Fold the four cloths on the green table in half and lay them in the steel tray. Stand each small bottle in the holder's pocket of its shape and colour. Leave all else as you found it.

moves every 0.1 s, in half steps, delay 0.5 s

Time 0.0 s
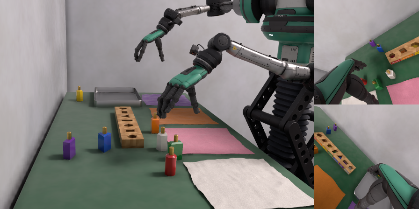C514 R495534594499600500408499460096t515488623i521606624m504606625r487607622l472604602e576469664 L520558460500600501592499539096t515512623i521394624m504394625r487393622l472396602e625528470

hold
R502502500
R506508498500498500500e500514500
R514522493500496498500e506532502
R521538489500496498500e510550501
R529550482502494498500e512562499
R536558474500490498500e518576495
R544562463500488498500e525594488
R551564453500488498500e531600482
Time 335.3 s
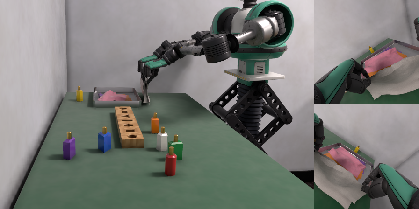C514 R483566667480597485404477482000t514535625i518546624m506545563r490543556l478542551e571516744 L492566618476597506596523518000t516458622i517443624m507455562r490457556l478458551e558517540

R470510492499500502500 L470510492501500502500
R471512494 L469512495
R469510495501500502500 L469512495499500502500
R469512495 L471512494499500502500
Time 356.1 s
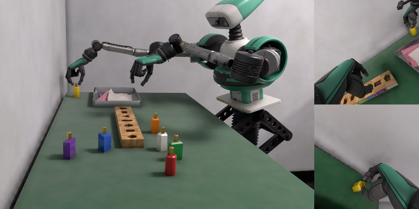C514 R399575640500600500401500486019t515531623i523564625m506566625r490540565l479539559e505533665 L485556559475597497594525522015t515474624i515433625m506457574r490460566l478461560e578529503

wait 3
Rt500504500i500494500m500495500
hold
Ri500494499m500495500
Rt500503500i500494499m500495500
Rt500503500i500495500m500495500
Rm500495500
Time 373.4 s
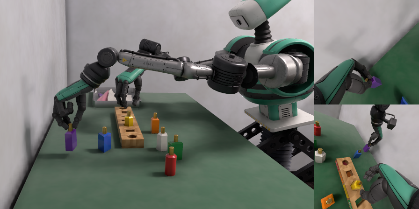C514 R479565513498600499430498428032t515523624i523570625m507570625r490540566l479539560e533545602 L444569455500600500600500502004t516463624i524447625m507442626r490459558l478459552e552529460

R503488570500508500500 L516492557500496500500
R503492572500508500500 L516496563500496500500e506494496
R503494574500508500500 L517500565500496500500
R503496572502510498500 L517498565
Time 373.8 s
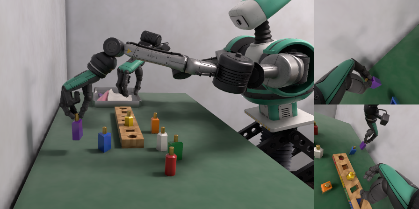C514 R479557527499600500427499432032t515523624i523570625m507570625r490540566l479539560e533544614 L448563464500600500600500505003t516463624i523448625m506442626r490457556l478458551e555528455

R503496572502510498500e516500555 L518500563500496500500i499500500m500508496
R503496572500508500500e520498557 L518500563500496500500
R505496574500508500500 L517498565500496500500
R505496574500510500500 L517498565500496500500
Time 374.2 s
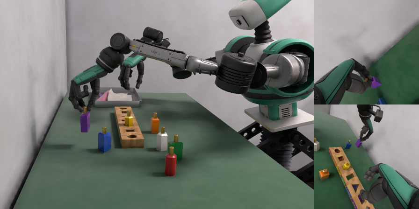C514 R480555540499600500423499436032t515523624i523570625m507570625r490540566l479539560e534546623 L451562474500600499600500508003t516463624i523448625m506442626r490457556l478458551e556527454

R505496572500510498500 L518500563500496500500
R503496572502508498500 L517500565500496500500
R503494572502508500500 L517500565500496500500e487494520
R503496572500508500500 L517500565500496502500e487492520
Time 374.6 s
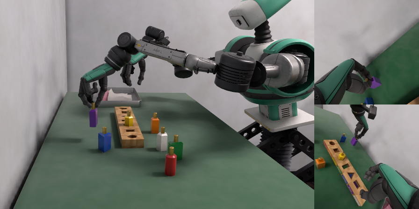C514 R480554556499600500419499442032t515523624i523570625m507570625r490540566l479539560e538547635 L455562488499600499599501511003t516463624i523448625m506442626r490457556l478458551e555527455

R503496574500510500500 L519498563500496502500t498491497
R503494572500510500500 L519498565500496500500
R505494572500508498500 L518498563500496500500
R505496572500508498500 L517498563500496500500
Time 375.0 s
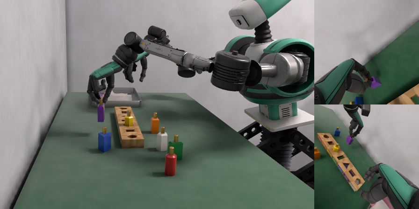C514 R481554572500600500415500447032t515523624i523570625m507570625r490540566l479539560e544547646 L458562502499600499599501514003t516463624i523448625m506442626r490457556l478458551e553527458

R503496574500510500500 L518500563500496500500
R503496572500510500500 L517500565500496500500e484492537
R503496572502508500500 L517500565500496500500
R503494572502508500500 L518498563500496502500
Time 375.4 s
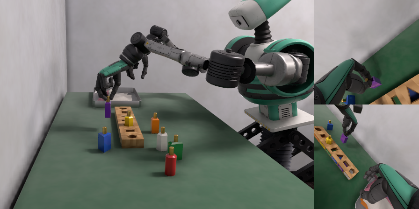C514 R482553590499600500411499454032t515523624i523570625m507570625r490540566l479539560e553546658 L463562517499600498598502517003t515463624i523448625m506442626r490457556l478458551e549526465

R503496572500510500500 L518502561498496500500
R503496570500510500500 L518502559498496500500
R505496566500508500500 L516504555500496500500
R506496558500506500500 L514508547
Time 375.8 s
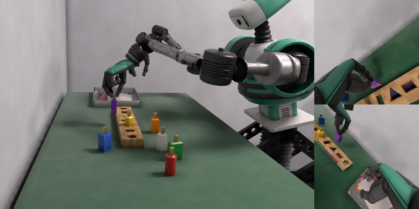C514 R482552604500600500409500459032t515523624i523570625m507570625r490540566l479539560e559545664 L466563529499600498598502520003t515462624i523448625m506442626r490457556l478458551e546526470

R506498548500506498500 L513512535
R504498542500506500500 L509514526e495500518
R503500530500504500500e522482513 L507514518e498498510
R503498522 L506508512
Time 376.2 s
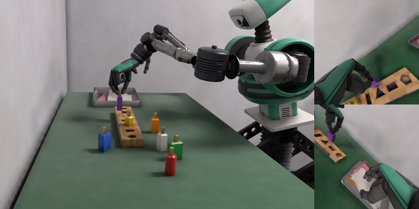C514 R483551619500600500406500466032t515523624i523570625m507570625r490540566l479539560e568542671 L469563542498600497597502523003t515462624i523448625m506442626r490457556l478458551e543525480

R504498512500502500500 L504504506
hold
hold
R500498498
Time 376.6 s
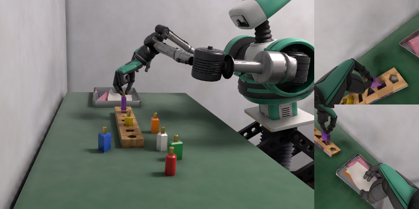C514 R484551630500600500405500470032t515523624i523570625m507570625r490540566l479539560e574539675 L472566551499600497597502524003t515462624i523448625m506442626r490457556l478458551e542526485

L500498500500498502500
L502502500
L502504502500496502500
L502504500
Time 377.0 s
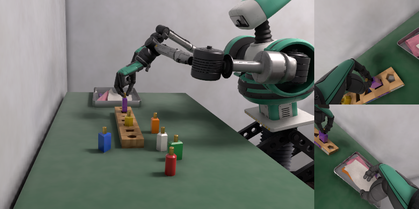C514 R485551634500600500404500471032t515523624i523570625m507570625r490540566l479539560e577537676 L473567552498600497597502524003t515462624i523448625m506442626r490457556l478458551e542526486

L500502500
L500504500t497492497i501500500m500509496
L500506500
L500508500
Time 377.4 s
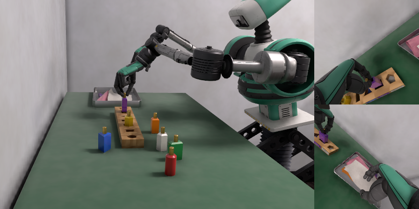C514 R485551633500600500404500471032t515523624i523570625m507570625r490540566l479539560e576537676 L473567552498600497597503525003t515462624i523448625m506442626r490457556l478458551e542526486

L500508500
L502510498
L502514498t499491497i499503499m499508496
L500512500
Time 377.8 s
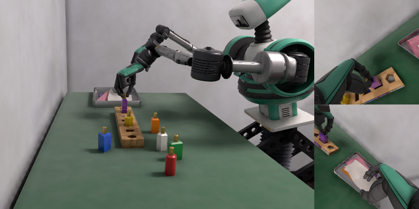C514 R485551633500600500404500471032t515523624i523570625m507570625r490540566l479539560e576537676 L473568552497600497596503526003t515463624i523448625m506442626r490457556l478458551e542527487

L500510500
L500510500i500500499m499509496
L500508500t499494498i500499500m500507497
L500504500
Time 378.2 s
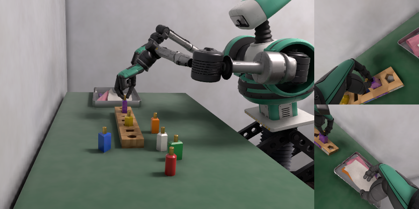C514 R485551633500600500404500471032t515523624i523570625m507570625r490540566l479539560e576537676 L473570552497600497596504526003t515463624i524447625m507442626r490457556l478458551e542528486

Lr500500501l501501501
Lm500506497
hold
hold
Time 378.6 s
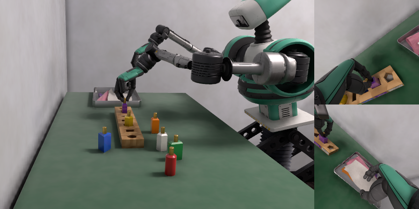C514 R485551633500600500404500471032t515523624i523570625m507570625r490540566l479539560e576537676 L473573552497600497596503526003t515463624i523449624m506442626r490457556l478458551e542529486

hold
Lt499497499m499503499
Lt499500500m500501500
Lt500501500i500499500m500499500
Lt500502500i500498500m500498500
Lt500502500i500497500m500498500
L502500500t500503500i500496500m500497500
Lt500508500i500489501m500493500r500500502l500501502
Lt500513500i500484501m500488499r500503504l500501504
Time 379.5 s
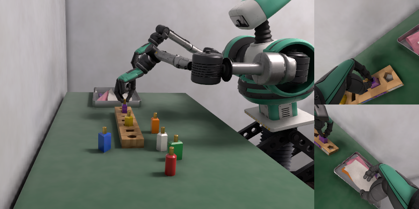C514 R485551633500600500404500471032t515523624i523570625m507570625r490540566l479539560e576537676 L473574552497600497596503526005t515464624i523448625m506442626r490457557l478459552e542529486

Li500486500r500503504l500501503
Li500492500r500501502l501502503
Lr500500502l501501503
Lr500500502l501501503
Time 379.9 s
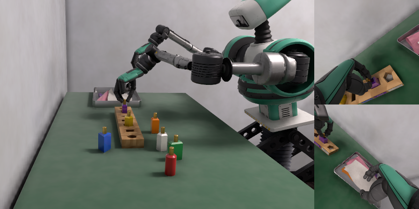C514 R485551633500600500404500471032t515523624i523570625m507570625r490540566l479539560e576537676 L473574552497600497596504526010t515467624i523445624m507439626r490457557l478459552e542529486

Li500499500r500500502
Lr500500502l500500502
Lr500500502
Lr500500502
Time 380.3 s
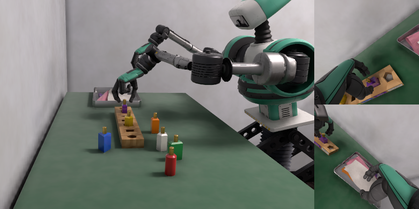C514 R485551633500600500404500471032t515523624i523570625m507570625r490540566l479539560e576537676 L473574552497600497596503526036t515479624i523429625m507428625r490460561l478460556e542529486

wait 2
L500494500
L500488500
L500478498
L500468494
L501462486
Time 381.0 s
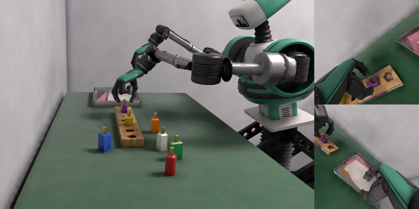C514 R485551633500600500404500471032t515523624i523570625m507570625r490540566l479539560e576537676 L473574552497600497596503526038t515480624i523427625m507427625r490460566l479461560e542529486

L499462476
L498468460500502500500e507482466
L496474444500504498500e514486451
L495482434500508498500e518494441
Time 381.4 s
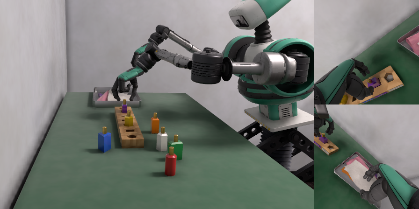C514 R485551633500600500404500471032t515523624i523570625m507570625r490540566l479539560e576537676 L473571552497600497596504526038t515480624i523427625m507427625r490460566l479461560e542528486

L495490428502512500500
L495498424500514498500
L495500424500516498500
L495500424500516498500
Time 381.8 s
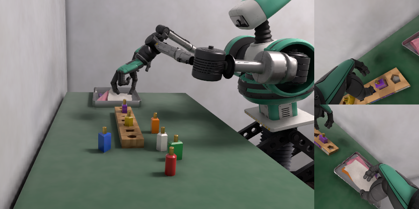C514 R485551633500600500404500471032t515523624i523570625m507570625r490540566l479539560e576537676 L472564547497600497597504526038t515480624i523427625m507427625r490460566l479461560e543525482

L495500424500514500500
L495500424500514500500e534502447
L495502424500516498500e534500451
L495500424500516498500e536502455
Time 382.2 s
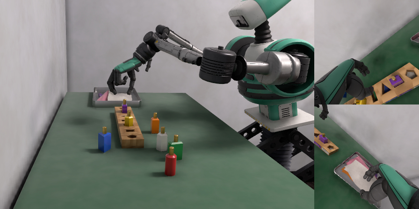C514 R485551633500600500404500471032t515523624i523570625m507570625r490540566l479539560e576537676 L471561532498600498598503518038t515480624i523427625m507427625r490460566l479461560e547525469

L495500424500514498500
L495500424500514500500
L495504422500514498500
L495500422500514498500
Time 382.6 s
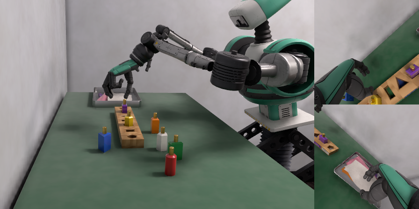C514 R485551633500600500404500471032t515523624i523570625m507570625r490540566l479539560e576537676 L470562516498600498600502507038t515480624i523427625m507427625r490460566l479461560e554527457

L495502424500516498500
L495502426500516500500
L495502426500514500500
L497506432500512498500
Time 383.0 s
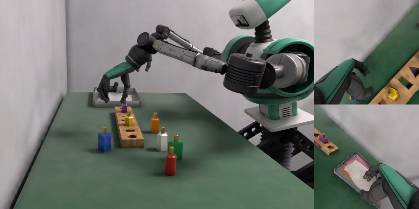C514 R485551633500600500404500471032t515523624i523570625m507570625r490540566l479539560e576537676 L469562499499600499600501495038t515480624i523427625m507427625r490460566l479461560e561528448

L496510442500510498500e512498490
L496514456500508500500
L497520468
L499524478
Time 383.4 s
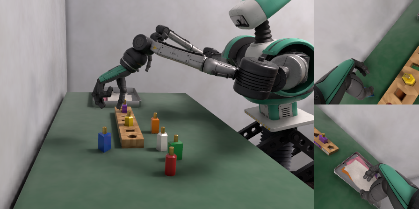C514 R485551633500600500404500471032t515523624i523570625m507570625r490540566l479539560e576537676 L468562483499600499599500483038t515480624i523427625m507427625r490460566l479461560e567529443

L501518486
L500512492
hold
hold
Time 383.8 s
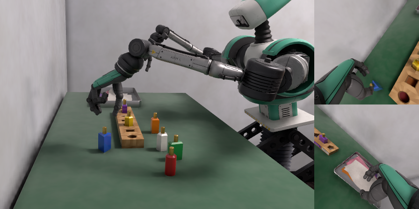C514 R485551633500600500404500471032t515523624i523570625m507570625r490540566l479539560e576537676 L467564470500600500597500476038t515480624i523427625m507427625r490460566l479461560e569529441

hold
hold
hold
L502498500
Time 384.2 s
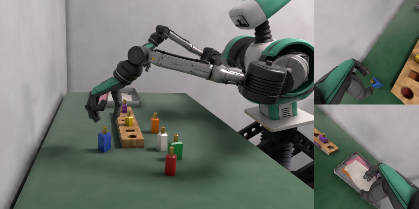C514 R485551633500600500404500471032t515523624i523570625m507570625r490540566l479539560e576537676 L466569467500600500597500475038t515480624i523427625m507427625r490460566l479461560e570531440

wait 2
L500498500
hold
Lt500497500i500502500m500503500
L500504500t500495500i500504500m500505500
L500510502t500495500i500504500
L500516502t500496500i500504500m500503500
L502518502t500496500i500501500
L502520500t500499500i500501500
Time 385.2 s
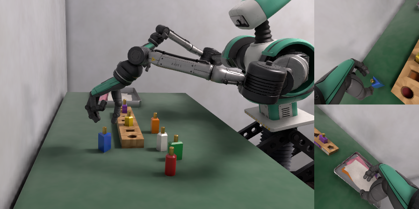C514 R485551633500600500404500471032t515523624i523570625m507570625r490540566l479539560e576537676 L466568467500600500597500475038t515480624i523427625m507427625r490460566l479461560e570531440

L502522500t500497500i500501500m500502500
L500518502t500501500m500501500
L500510502
L500504500t500501500
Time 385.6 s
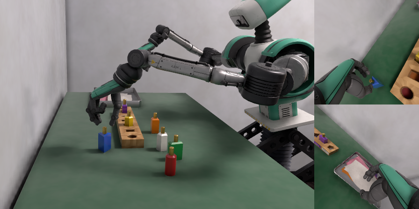C514 R485551633500600500404500471032t515523624i523570625m507570625r490540566l479539560e576537676 L466571467500600500597500475027t515474624i523432625m507432625r490460566l479461560e570532440

L500502500
hold
hold
Lt500497500i500502500m500503500
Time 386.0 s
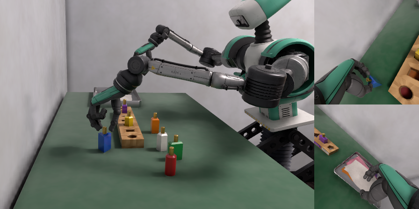C514 R485551633500600500404500471032t515523624i523570625m507570625r490540566l479539560e576537676 L466575467500600500597500476024t515473624i523433625m507434625r490460566l479461560e571533440

Lt500495500i500504500m500505500
Lt500495500i500504500
Lt500495500i500505500m500505500
Lt500496500i500505500m500505500
Lt500496500i500505500m500505500
Lt500496500i500505500m500505500
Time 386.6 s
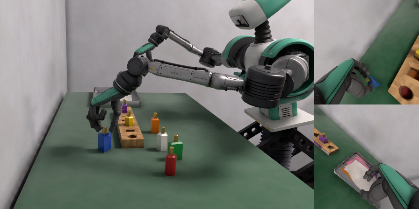C514 R485551633500600500404500471032t515523624i523570625m507570625r490540566l479539560e576537676 L466576467500600500597500476024t515473624i523433625m507434625r490460566l479461560e571534440

Lt500499500i500505500m499500500
Lt500500499i500505500
Li500505500m500500499
Lt500496499i500501499m500503499
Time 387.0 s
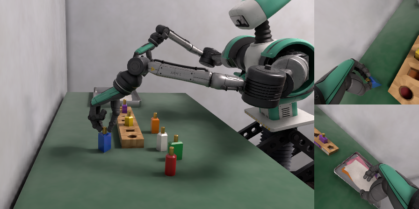C514 R485551633500600500404500471032t515523624i523570625m507570625r490540566l479539560e576537676 L466576467500600500597500475012t515467624i523439625m507441625r490460566l479461560e571534440

Lt501491498i499502498m500505498r500500498l500499498
Lt501492499m500504499r500500497l501500497
Lt500492498l501500497
Lt500493498i500503499m500504498r500500497l501500497
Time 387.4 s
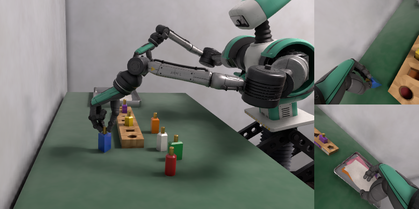C514 R485551633500600500404500471032t515523624i523570625m507570625r490540566l479539560e576537676 L466575467500600500597500476007t515466625i523445626m506442626r490460566l479461560e571534440

Lm500505498r500500497
Ll500500498
L502498500r500500497l500499498
L502492500i499502500
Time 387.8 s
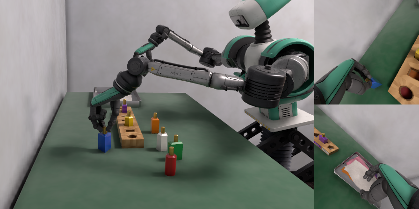C514 R485551633500600500404500471032t515523624i523570625m507570625r490540566l479539560e576537676 L466576467500600500597500475004t516464624i523446625m506443625r490460564l479461558e571534440

L500484500r500499498l500499498
L500474506
L497466514
L497460526500496500500r499499499l500499499
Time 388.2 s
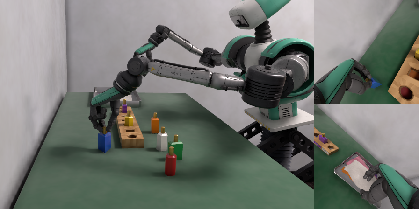C514 R485551633500600500404500471032t515523624i523570625m507570625r490540566l479539560e576537676 L466576467500600500597500476004t516463624i524447625m507443626r490460561l479461555e571534440

L496460538500492500500
L494466552500488500500t499492497m499506497
L494472562500488500500t499491497i499503499m499507497r500499499e475482519
L493482568500488500500e475484521
